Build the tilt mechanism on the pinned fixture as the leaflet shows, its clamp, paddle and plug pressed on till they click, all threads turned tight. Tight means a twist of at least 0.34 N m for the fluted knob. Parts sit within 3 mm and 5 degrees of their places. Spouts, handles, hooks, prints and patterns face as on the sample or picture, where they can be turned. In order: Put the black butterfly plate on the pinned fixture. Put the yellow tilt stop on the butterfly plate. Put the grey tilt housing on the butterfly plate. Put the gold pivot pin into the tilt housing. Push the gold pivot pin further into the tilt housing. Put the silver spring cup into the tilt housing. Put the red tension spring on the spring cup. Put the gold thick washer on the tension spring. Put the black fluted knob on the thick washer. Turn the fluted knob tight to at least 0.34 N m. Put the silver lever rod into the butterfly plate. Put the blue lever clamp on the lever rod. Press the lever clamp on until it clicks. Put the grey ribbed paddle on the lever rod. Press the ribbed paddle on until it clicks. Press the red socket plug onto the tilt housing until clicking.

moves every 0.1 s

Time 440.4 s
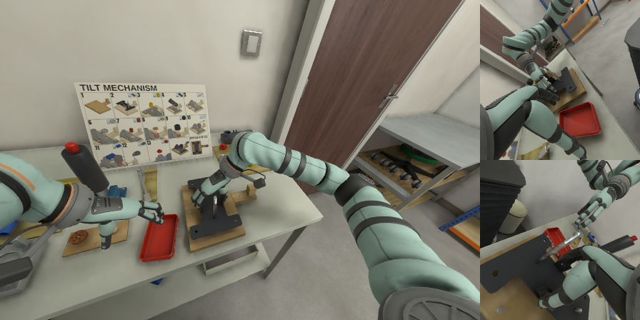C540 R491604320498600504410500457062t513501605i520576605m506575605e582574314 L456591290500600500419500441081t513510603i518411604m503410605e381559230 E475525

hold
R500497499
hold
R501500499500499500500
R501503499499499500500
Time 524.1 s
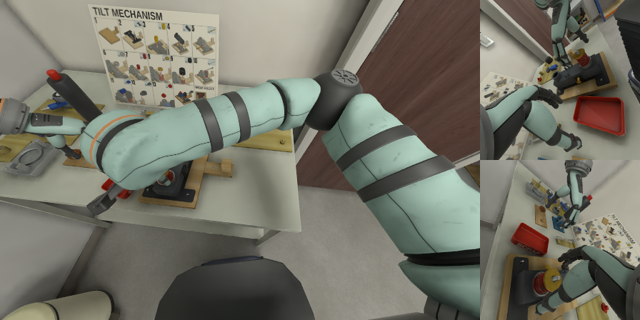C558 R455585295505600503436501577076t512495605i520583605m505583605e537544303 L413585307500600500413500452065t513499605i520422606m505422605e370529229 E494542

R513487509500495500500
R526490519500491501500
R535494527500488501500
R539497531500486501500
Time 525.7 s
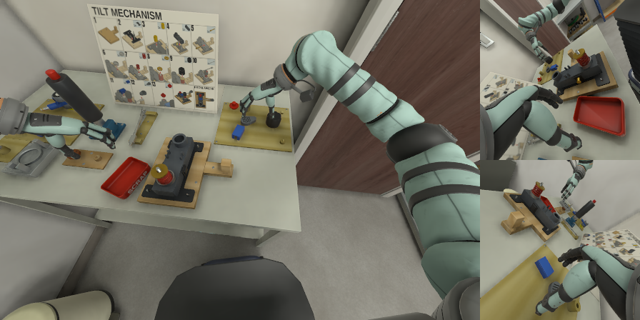C559 R518590347499600501400499506076t512495605i520583605m505583605e590564296 L412585307500600500413500452065t513499605i520422606m505422605e369529229 E494542

R537511529500486499500
R534512528500487500500
R528513522500489499500
R519512514500492499500
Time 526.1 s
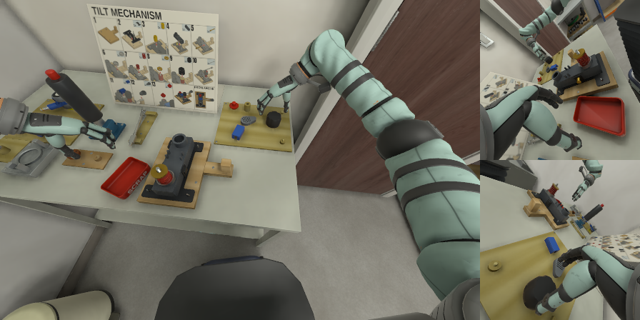C559 R532596358499600499401499487076t512495605i520583605m505583605e586563298 L412585307500600500413500452065t513499605i520422606m505422605e369529228 E494542

R510508507501495499500
hold
hold
hold
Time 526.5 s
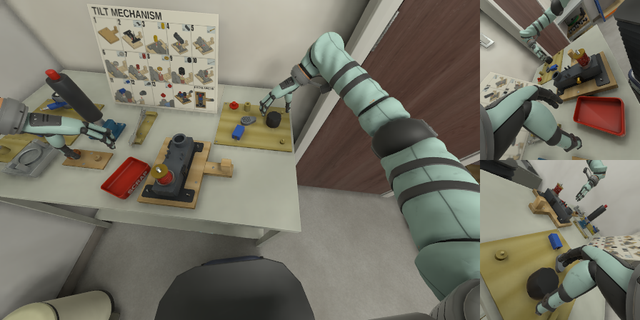C559 R534598360500600500401500484076t512495605i520583605m505583605e583563299 L412585307500600500413500452065t513499605i520422606m505422605e369529228 E494542

hold
hold
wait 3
R501505498t500505500i500493500m500494500
R501512497t500510500i500487500m500488500
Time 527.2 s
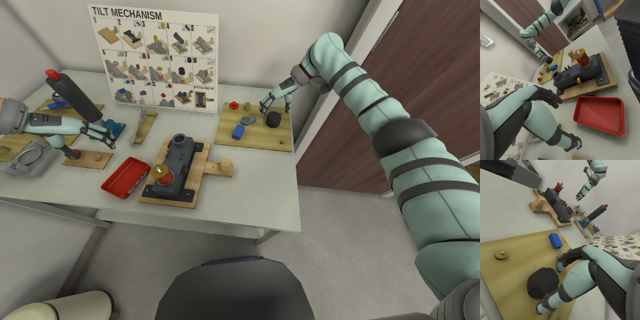C559 R534599360500600500401500484073t513496605i520581605m505582605e583564299 L412585307500600500413500452065t513499605i520422606m505422605e369529228 E494542

R501514497t500510499i500487500m500488500
R501513497t500509499i500493500m500488500
R501509498500500499500t500509499i500494500m500495500
R501505499t500505500m500496500
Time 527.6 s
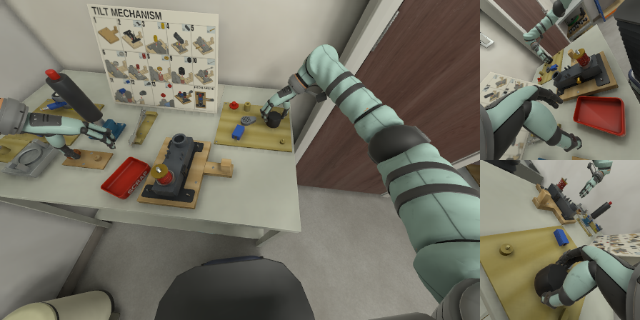C559 R534605359500600500401500484049t513508604i520569605m505569605e583567298 L412585307500600500413500452065t513499605i520422606m505422605e369529228 E494542

R501502499t500503500i500499500m500498500
Rt500509500i499496500m500495499
Rt501516499i499493500m500493499
Rt501517499m500492499
Rt501518498i499492499m500491499
hold
R501500499
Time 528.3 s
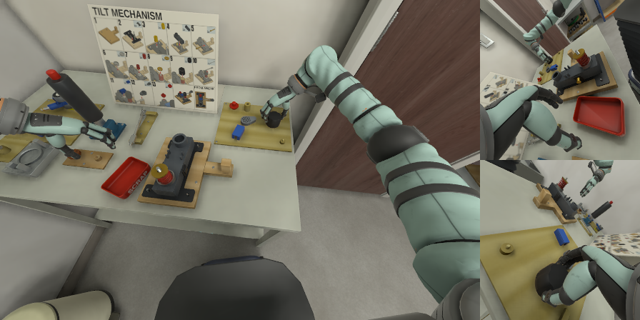C559 R534605360501600500401501484046t513509605i520567605m505568605e583567299 L412585307500600500413500452065t513499605i520422606m505422605e369529229 E494542

R501495498500499500500i499492499
R499487497500498500500
R492478492500496501500
R484473485500494500500
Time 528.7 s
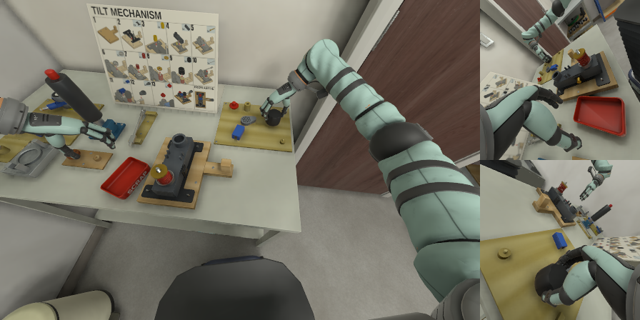C559 R532601358500600500402500481046t513509605i520567605m505568605e583565299 L412585307500600500413500452065t513499605i520422606m505422605e369529228 E494542

R476472477500492500500
R469474472500490500500
R466477470499490500500
R464479469499490501500
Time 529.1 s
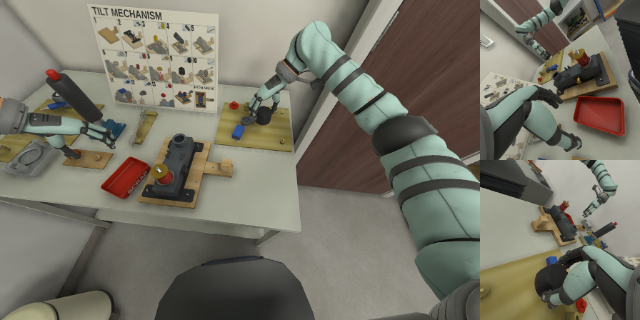C559 R519590347501600500405501468046t513509605i520567605m505568605e582562300 L412585307500600500413500452065t513499605i520422606m505422605e369529228 E494542

R464481469500489501500
R464483468500489501500
R463484468499490500500
R463485468499490500500
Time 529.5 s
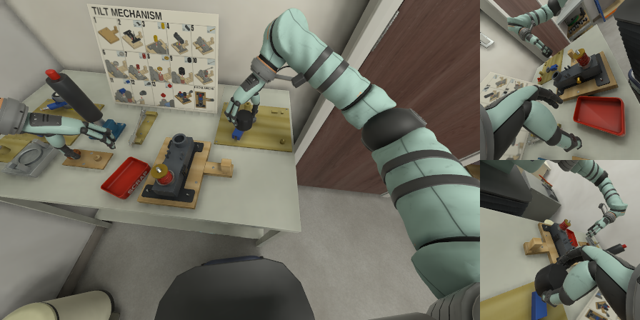C559 R502583333501600500412501453046t513509605i520567605m505568605e575559303 L412585307500600500413500452065t513499605i520422606m505422605e369529228 E494542

R463486468500490501500
R463487468500490501500
R463488467500490501500
R463488467500490501500
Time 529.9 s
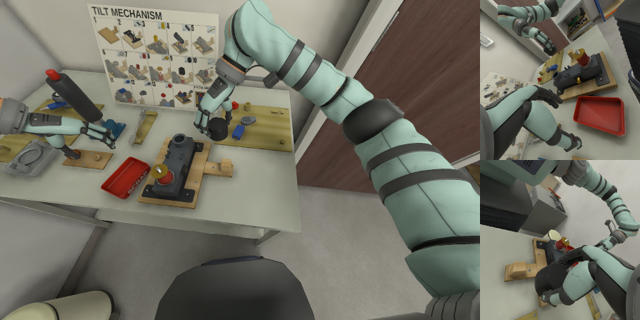C559 R485578319500600501420501440046t513509605i520567605m505568605e564557305 L412585307500600500413500452065t513499605i520422606m505422605e369529228 E494542

R463489468499490500500
R463490467499490500500
R463492467500490501500
R464494468500490501500
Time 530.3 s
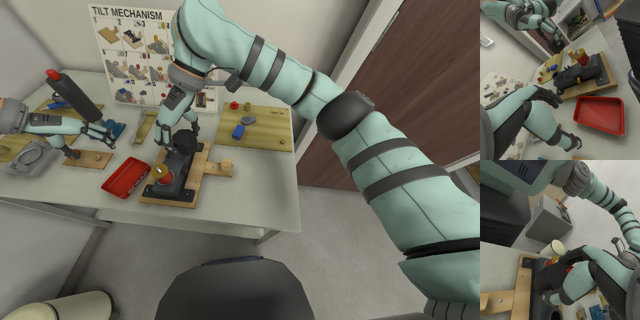C559 R468574305500600500431500428046t513509605i520567605m505568605e548553304 L412585307500600500413500452065t513499605i520422606m505422605e370529229 E494542

R468496471500491501500
R473499475500493501500
R481502483500495501500
R490504490500496501500
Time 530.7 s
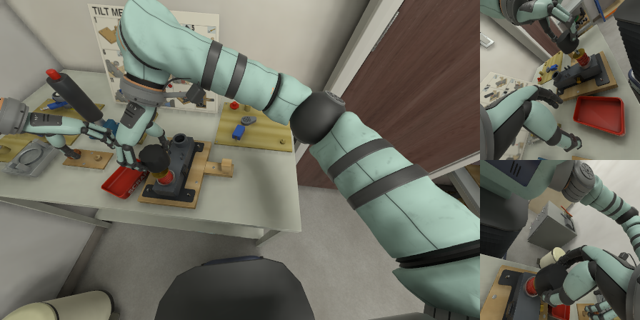C559 R456574295500600500440500420046t513509605i520567605m505568605e535552302 L413585307500600500413500452065t513499605i520422606m505422605e370529229 E494542

R497503495
R500500498
hold
hold
hold
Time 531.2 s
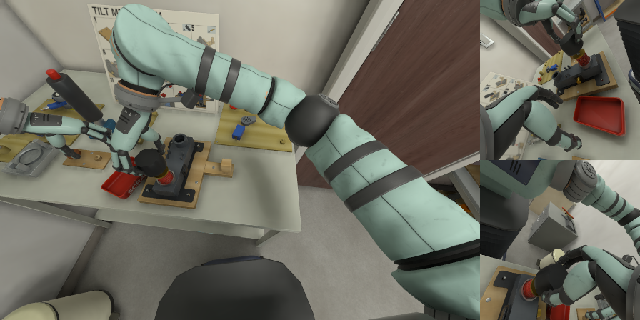C559 R454575294499600500441499419046t513509605i520567605m505568605e534553301 L413585307500600500413500452065t513499605i520422606m505422605e370529229 E494542

hold
R502498499
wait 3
R503500500501500500500
R504502500
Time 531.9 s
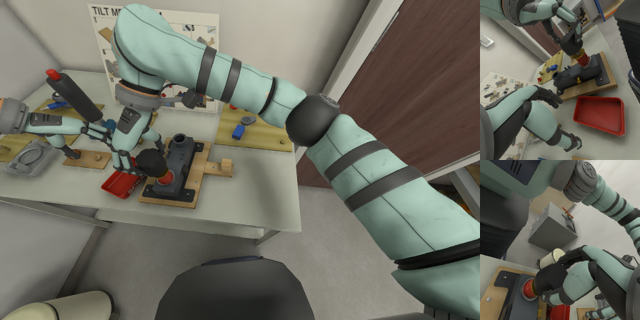C559 R455576294500600500441500419046t513509605i520567605m505568605e534553301 L413585307500600500413500452065t513499605i520422606m505422605e370529229 E494542

R503503499501500500500
R501504499
R501505499
R501505499
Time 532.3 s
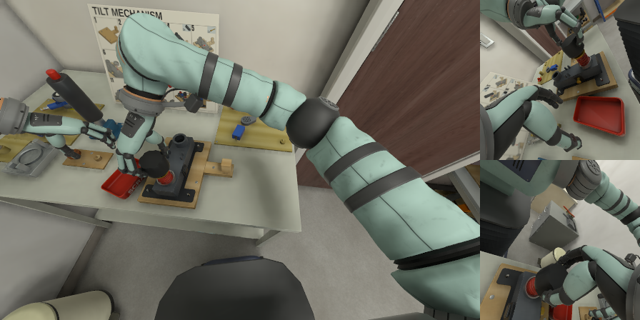C559 R455578294500600501441501419046t513509605i520567605m505568605e535555301 L413585307500600500413500452065t513499605i520422606m505422605e370529229 E494542

hold
hold
hold
R501500499500520500500t501520497i499491499m500490498
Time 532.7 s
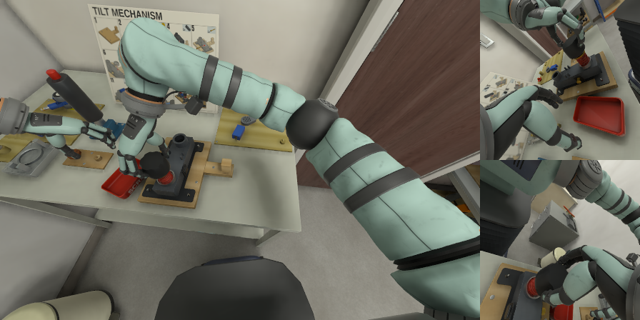C559 R455579294500600501437501422046t513509605i520567605m505568605e535556301 L413585307500600500413500452065t513499605i520422606m505422605e370529229 E494542

R501500500500541500500t501522496i499490498m500489497
R502500500500548500500t501523496e529503506
R502500499500548501500i499489499m499488498
R502500499500548501500
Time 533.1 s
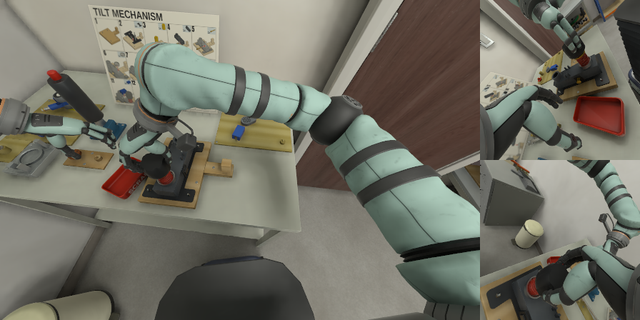C558 R455579294501600501402501483045t512510604i521568605m505568605e546556304 L412585307500600500413500452065t513499605i520422606m505422605e370530229 E494542

R502500499500548501500e509482503
R502500499500548501500
R502500499500548501500
R502500499500549501500
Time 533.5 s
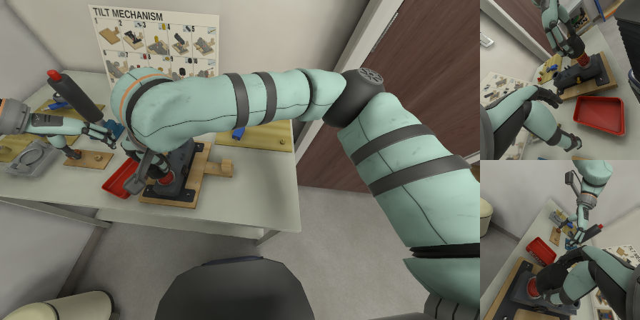C558 R455579294500600501415500553045t512511604i521568605m505569605e547544305 L412586307500600500413500452065t513499605i520422606m505422605e370530229 E494542

R502500499500549501500t502520497m500487497
R502500499500548500500
R502500499500548500500
R502500498501548500500
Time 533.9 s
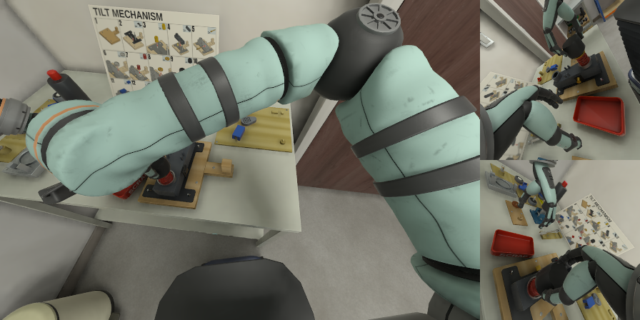C558 R455579294500600501473499596045t513511604i521568605m505569605e533525299 L413586307500600500413500452065t513499605i520422606m505422605e370530229 E494542

R502500498501545500500
R502500498501528500500e476486482
R502500498500510500500
hold
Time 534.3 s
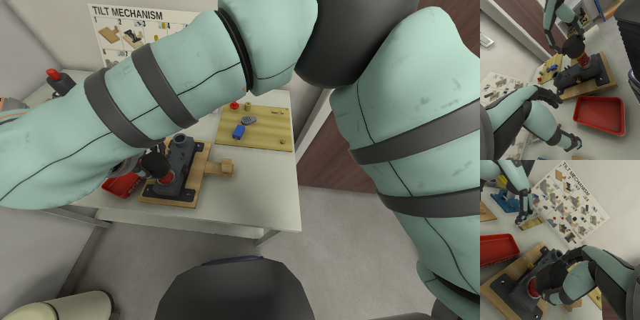C559 R455579294500600501507499600045t514511604i521568605m505569605e523516290 L413585307500600500413500452065t513499605i520422606m505422605e370529229 E494542

hold
R503500498500498500500t499516498i498491499m500490498
R503500499500492501500t500505500i499497500m500497500
R502500499500476500500t499499500i500501500m500501500
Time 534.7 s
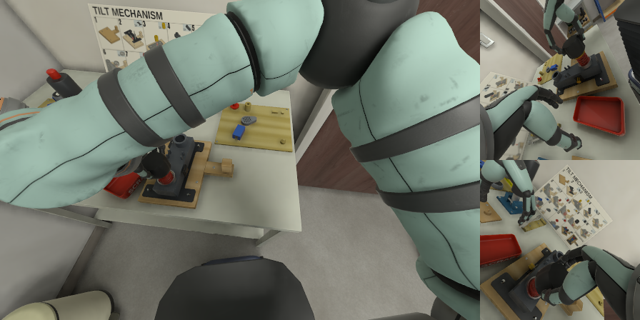C559 R455579294500600501496499600047t514510605i520569606m505569605e525517292 L413585307500600500413500452065t513499605i520422606m505422605e370529229 E494542

R502500499499459500500t499499500
R502500499500452500500t499498500i500501500m500502500
R502500499500451500500t499498500i500502500m500502500
R501500498500450500500t499496500i500504500m500504500
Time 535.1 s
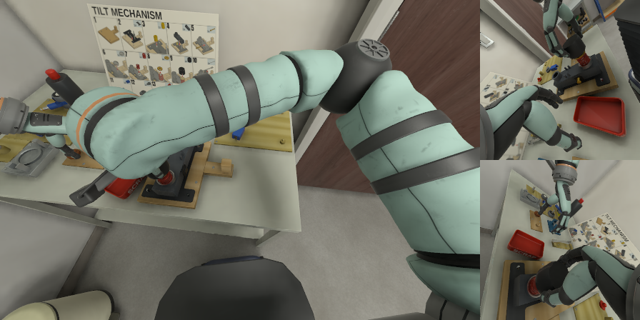C559 R455579294501600500431500573051t514508605i521572606m505572605e540534302 L412585307500600500413500452065t513499605i520422606m505422605e369529229 E494542

R500499499501450501500t500497500m500503500
R501498499500451501500i500501500m500501500
R501498499500451500500t500499500e511535500
R501499500500451500500
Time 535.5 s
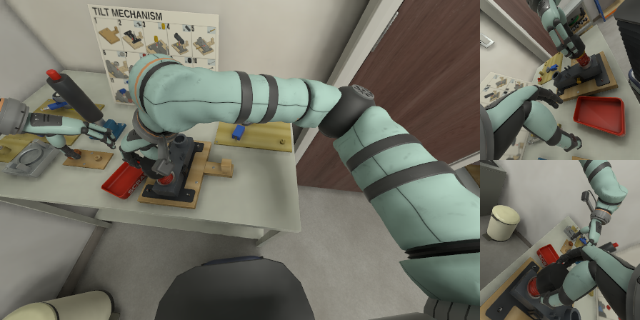C558 R455579294500600500400500505056t514505605i521574606m505574605e548551305 L412585307500600500413500452065t513499605i520422606m505422605e369530229 E494542

R501499500500451500500t499500500
R501499499501451500500i499500500m501500500
R501499498501451501500e474509494
R501499498500451500500
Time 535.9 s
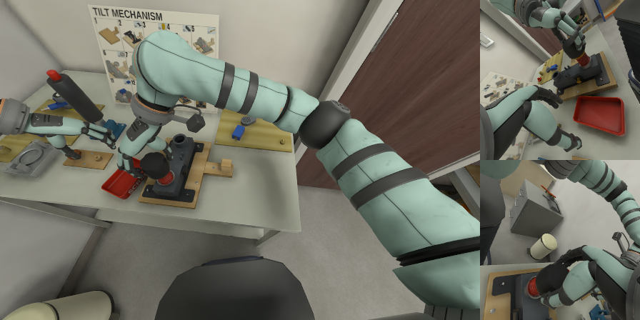C559 R455580294500600500424500436056t513505605i520574606m506574605e542557303 L412585307500600500413500452065t513499605i520422606m505422605e370529229 E494542

R502498499500451500500
R502498499501450500500
R501498499501454500500
R501498499501472500500
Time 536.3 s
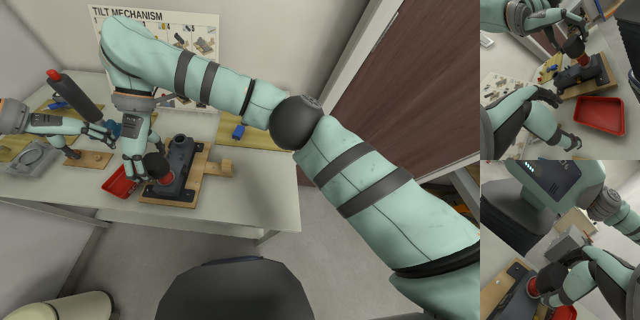C558 R455579294499600500483499402056t513505605i520574606m506574605e526551298 L413585307500600500413500452065t513499605i520422606m505422605e370529229 E494542

R502498499501491500500
R502499499
hold
Rt500502500i500498500m500497500
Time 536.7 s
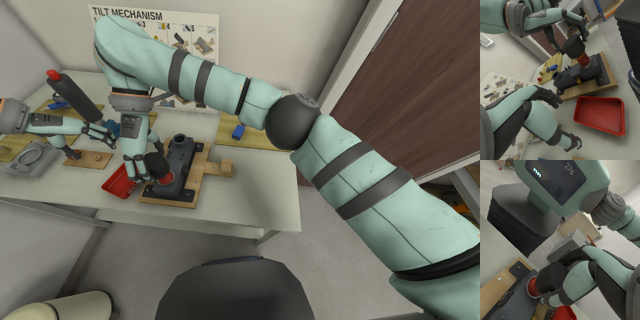C559 R455580294499600500486500401056t513505605i520574606m506574605e523550297 L413585307500600500412500452065t513499605i520422606m505422605e370529229 E494542

R501498499500503500500t500505500i500496500m500495500
R502498499500508500500i500496500m500495500
R502499498500524500500t500504500i500496500m500495500
R502499499500542500500t500501500i500500499m500499500
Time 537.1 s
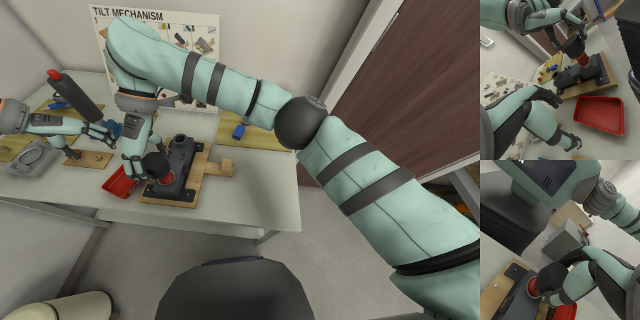C558 R455580294500600501460501408049t512508605i520569605m506569605e528552299 L413585307500600500413500452065t513499605i520422606m505422605e370529229 E494542

R502499499500549500500t501509499i500497499m499496499
R502499499500550501500t502517498i500493499m499492498e536512509
R501498499500551501500t503522497i499490500m499488498
R501498499499551501500t503520497i499490500m500488498
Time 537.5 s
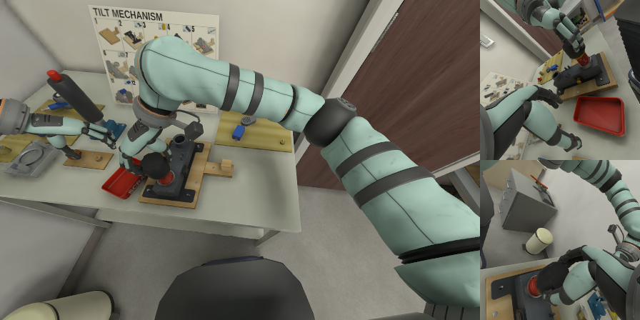C558 R455580294501600501407501463046t512511604i520569605m505570605e544556304 L412586307500600500413500452065t513499605i520422606m505422605e370529229 E494542

R501498499499550501500t502522496i499487499m500486497e519488505
R502499499500550501500
R502499499500550501500
R502499499500550500500
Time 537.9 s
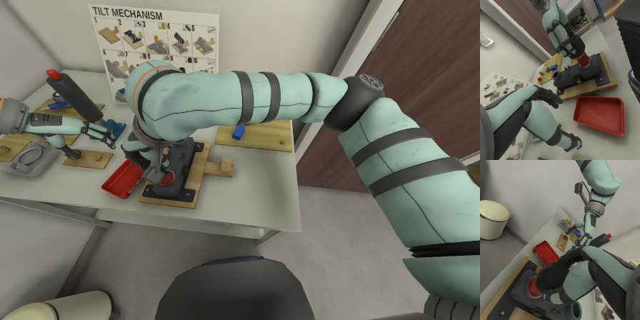C559 R455580294500600500407500537045t512511604i520569605m505569605e549547305 L413585307500600500413500452065t513499605i520422606m505422605e370529229 E494542

R502499498500551500500t502520496e478465495
R501499498500551500500
R502499499500550500500t502518497i498489498m500487497
R502499499501550500500t502517498i498489499m500488498
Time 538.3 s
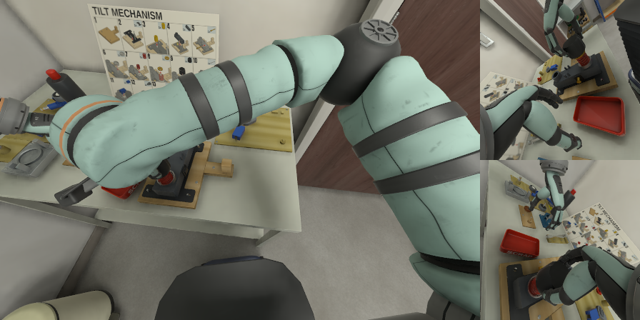C559 R455580294500600500460500592045t513511604i520569605m506569605e537529301 L413585307500600500413500452065t513499605i520422606m505422605e370529229 E494542

R502499498501551500500t502516498i499490499m500489498
R502498499500548500500t501516498i499490499e460471471
R502498499500529500500
R502499498501510499500
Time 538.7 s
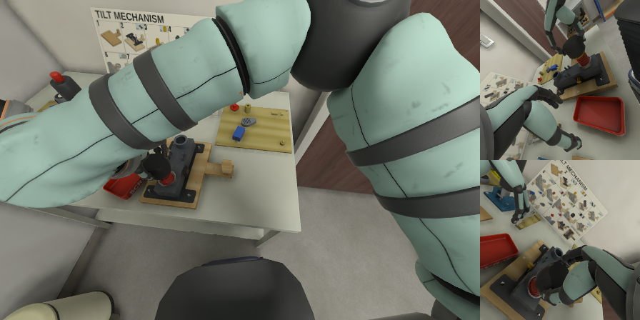C558 R455581295499600500514500599046t514510605i520569605m506569605e523517291 L413586308500600500412500452065t513499605i520422606m505422605e370530230 E494542

Rt500518497
hold
Rt500514498i499492499m500492498
R502498499500497500500t500505500i500497500m500497500
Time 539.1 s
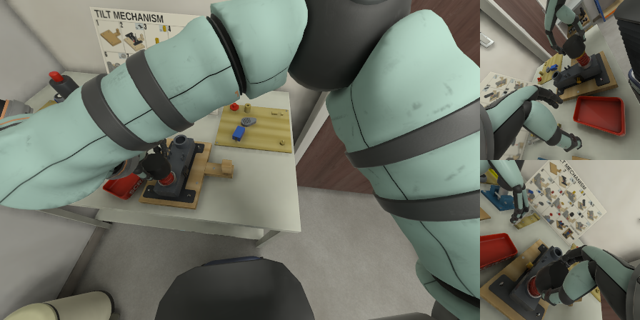C558 R455581295500600500514500599046t514510604i520569605m506569605e522516290 L413586307500600500413500452065t513499605i520422606m505422605e370530230 E494542

R502499500500492500500t500499500i500501500m500501500
R501499500500475500500t500499500i500501500m500501500e518523519
R501499499500458500500t499499500i500502500m500502500
R501499499500451500500t499498500i500502500m500502500
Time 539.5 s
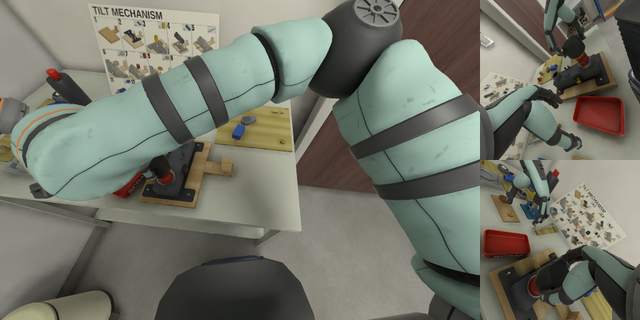C559 R455579294500600500468500595050t515508605i520571605m506571605e530524297 L413585307500600500413500452065t513499605i520422606m505422605e370529229 E494542

R501498499501450500500t500496500i500504500m500504500
R501498499501450500500t500497500i500503500m500503500
R501498499500449500500t499498500i500501500m500501500
R501499499500450501500e523545505
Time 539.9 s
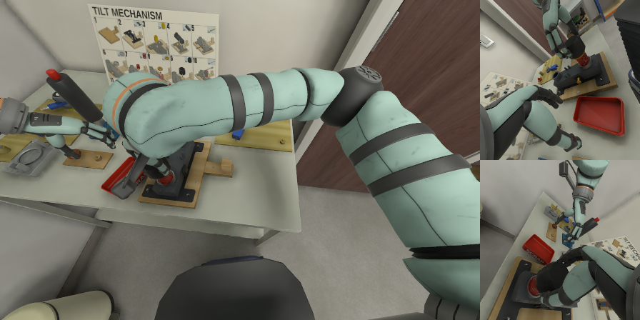C559 R455579294501600501411500545056t514505605i520574605m506574605e545543305 L412585307500600500413500452065t513499605i520422606m505422605e370529229 E494542

R501499499500450501500
R501499500500450500500t499500500
R500498499500449500500e491522496
R500498498500449500500
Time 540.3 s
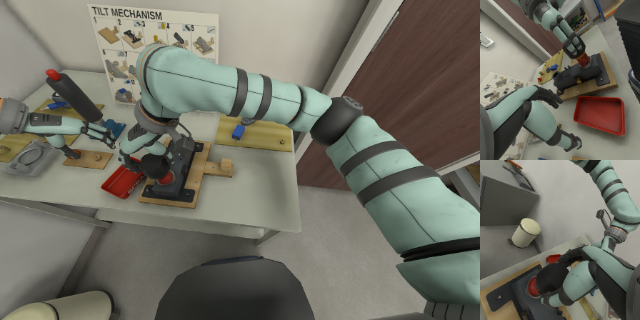C559 R455579294500600500404500470056t513505605i520574605m506574605e547556304 L412585307500600500413500452065t513499605i520422606m505422605e369529229 E494542

R501499499501450500500
R502499499501450500500
R502498499500449500500
R501498499500449500500
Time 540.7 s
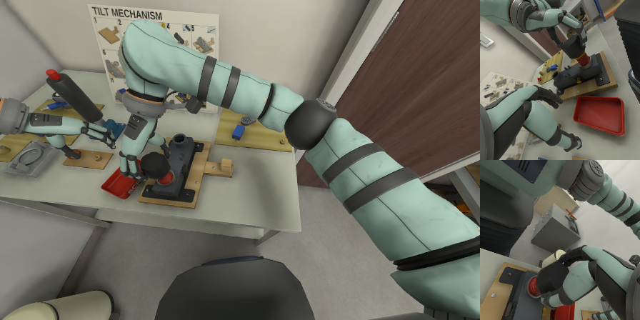C559 R455580294500600500453500412056t513505605i520574605m506574605e534555301 L412585307500600500413500452065t513499605i520422606m505422605e370529229 E494542

R501499499501453500500
R501498499501472500500
R501498499501491500500
hold
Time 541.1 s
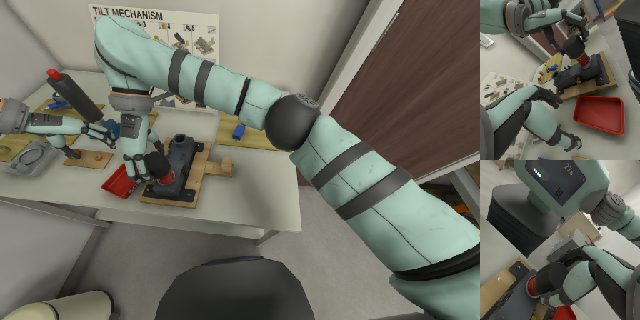C559 R455580294499600500486500401056t513505605i520574605m506574605e524550297 L413585307500600500413500452065t513499605i520422606m505422605e370529229 E494542

R503499499
hold
hold
R501498499500502500500t500502500i500497500m500497500
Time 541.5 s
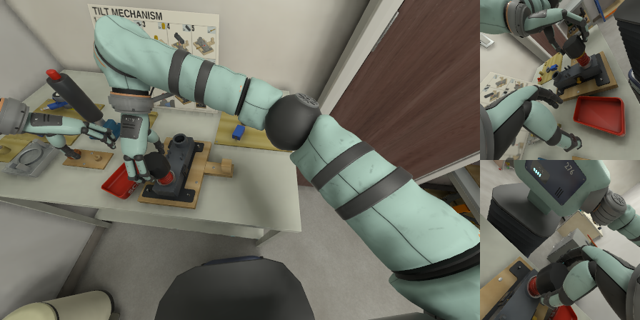C559 R455580294500600500485500401056t513505605i520574605m506574605e524550297 L413585307500600500413500452065t513499605i520422606m505422605e370529229 E494542

R501498499500508500500t500505500i500495500m500495500
R502499499500525500500i500495500m500495500
R502499499500542500500t500504500i500495500m500495500
R502498499500549501500i499498500m500498499e537519511
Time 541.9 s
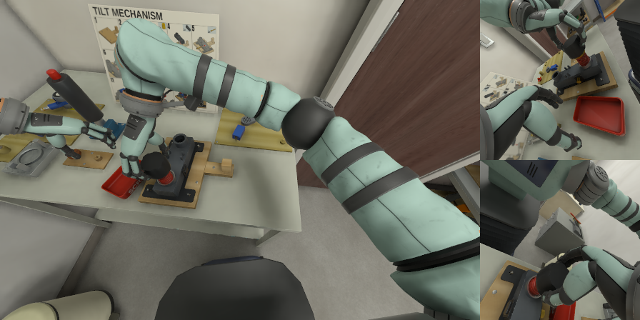C559 R455580294500600501443501418048t512509605i521569605m506570606e533554301 L413585307500600500413500452065t513499605i520422606m505422605e370529229 E494542

R502498499500550501500t502511499i499495500m499494499
R501499499500551501500t502519497i499490499m499490498
R501499499499550501500t503521497i499489499m500488498
R502498499499550501500t502522496i499487498m500487497e519489505
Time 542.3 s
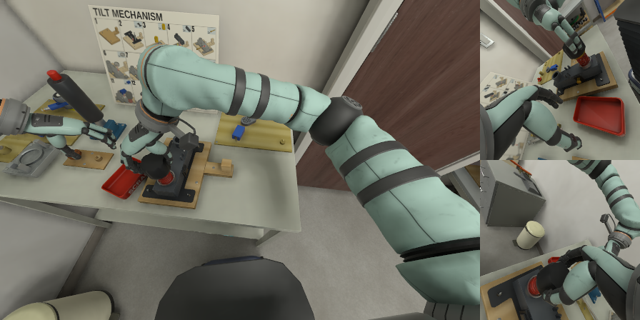C558 R455580294500600500402501481045t512511604i520569605m505570605e547556304 L412585307500600500413500452065t513499605i520422606m505422605e370529229 E494542

R501498499500550501500
R501498499500551501500
R502498499500551501500
R502498499500550501500e478467495
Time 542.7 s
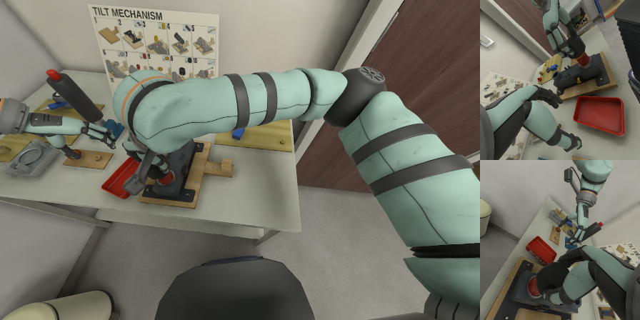C559 R455580294500600500416500555045t513511604i521569605m505569605e547544305 L413585307500600500413500452065t513499605i520422606m505422605e370529229 E494542

R502499499500550500500t502519497i498488499m500488498
R502499499500550500500t502518497m500489498
R501499499500550500500t502517498i498489499
R501499499501551500500t501516498m499490498
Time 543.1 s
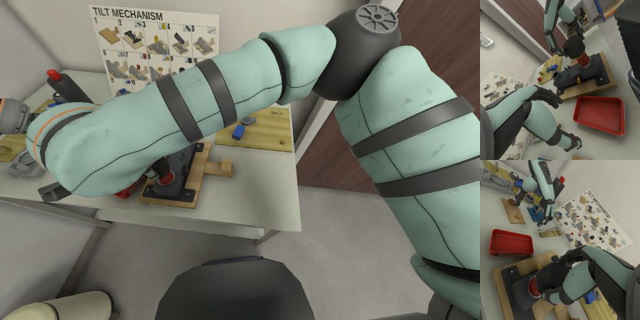C558 R455580294500600500478500598046t514511605i520569605m506569605e532525298 L413585307500600500413500452065t513499605i520422606m505422605e370529229 E494542

R502499499501547500500
R502498499501529500500t500518497m500490498
R502498499501510500500
R502499499500502500500
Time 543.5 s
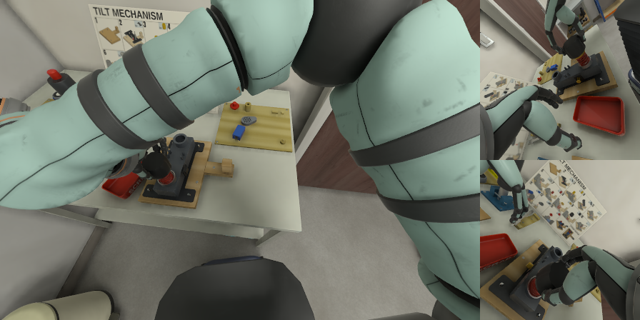C558 R455580294500600501514499599046t513510605i520568605m505568605e522515289 L413585307500600500413500452065t513499605i520422606m505422605e370529229 E494542

hold
hold
R502498499500497500500t500515498i499492499m500493499
R502498499500491500500t500505500i500497500m500497500
